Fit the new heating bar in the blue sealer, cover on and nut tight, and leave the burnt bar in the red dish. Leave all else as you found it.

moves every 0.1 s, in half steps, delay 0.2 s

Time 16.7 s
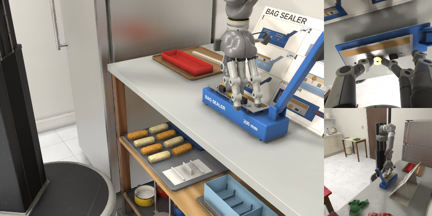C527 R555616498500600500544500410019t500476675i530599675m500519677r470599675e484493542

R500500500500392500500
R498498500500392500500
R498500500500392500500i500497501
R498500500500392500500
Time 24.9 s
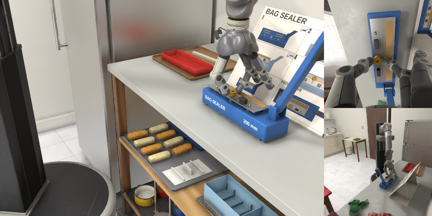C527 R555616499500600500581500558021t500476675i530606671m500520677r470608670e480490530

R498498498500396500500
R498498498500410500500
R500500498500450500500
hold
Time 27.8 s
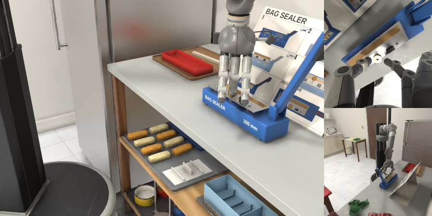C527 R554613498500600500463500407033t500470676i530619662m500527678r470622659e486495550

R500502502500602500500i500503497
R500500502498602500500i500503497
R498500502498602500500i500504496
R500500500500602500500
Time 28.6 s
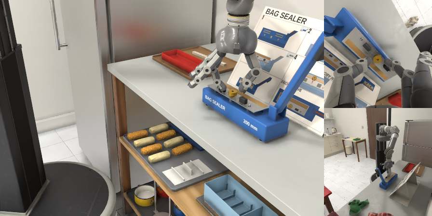C527 R554613499500600500406500535033t500470676i530616664m500527678r470622659e487504558

R500508500498508500500i500505496
Ri500505496
Ri500504496
hold
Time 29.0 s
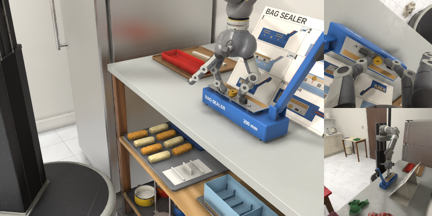C527 R554616499500600500414500551033t500470676i530621660m500527678r470622659e487505558

Rt500502500m500499500r500502498
R500500500502498500500t500505500m500495500
Rt500505500
R500500500500498500500t500505500m500495500
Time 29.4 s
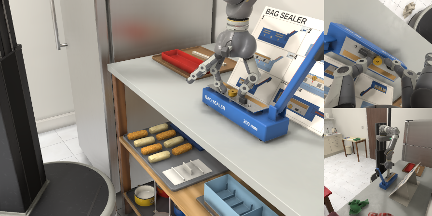C527 R554616499500600500414500551032t500471676i530624657m500527678r470622659e487505558

Rt500501500m500495500
R500498500500494500500m500495500
R500500500500488500500t500503499m500498499
R500500500500468500500t500507498i500497503m500493497r500501499
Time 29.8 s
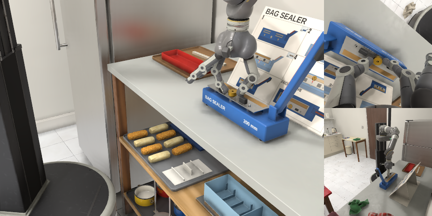C527 R554616499500600500413500549024t500474676i530624657m500521678r470621660e487505557

R500500498500444500500t500510497i500493506m500488495r500497502
R500498498500422500500t500511496i500493506m500487495r500493505e498490494
R498498498500406500500i500492506r500493506
R498498500500398500500t500510497i500492506m500486495r500496503
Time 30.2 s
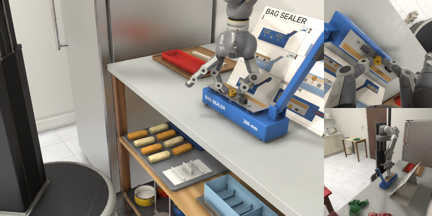C527 R554616498500600500402500518020t500476676i530620661m500520677r470617664e487504556

R498498498500396500500i500492506r500498501
R500498498500398500500i500492505r500498501
R500498500500398500500i500492505r500496502
R500498500500396500500i500492505r500495503
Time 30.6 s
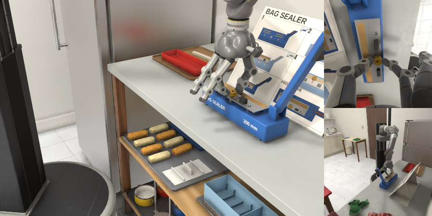C527 R554616498500600500418500443020t500476676i530611668m500520677r470609669e486499552

R500498498502394500500i500492505r500494504
R500498498502392500500r500494503
R500498500500392500500
R500498500500392500500
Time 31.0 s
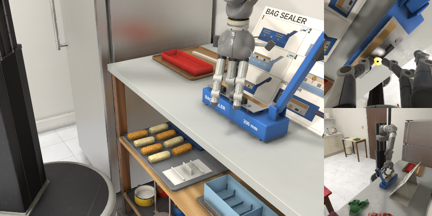C527 R555616498500600500486500401020t500477676i530601674m500520677r470604673e485495546

R498498500500394500500r500497501
R500498500500392500500m500487495r500496502
R500498498500392500500
R500498500500392500500r500496501
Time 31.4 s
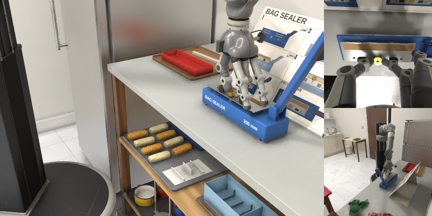C527 R555616499500600500565500424020t500477676i530599675m500520677r470599674e483492540

R498498500500392500500
R498498498500392500500
R500498500500392500500
R500498500500392500500e495500482
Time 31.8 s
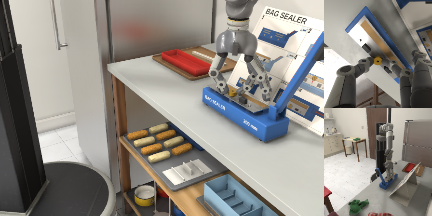C527 R555616499500600500600500498020t500477676i530599675m500520678r470594676e481490534

R500498500500394500500
R498498500500394500500
R498498500500394500500
R498498500500394500500
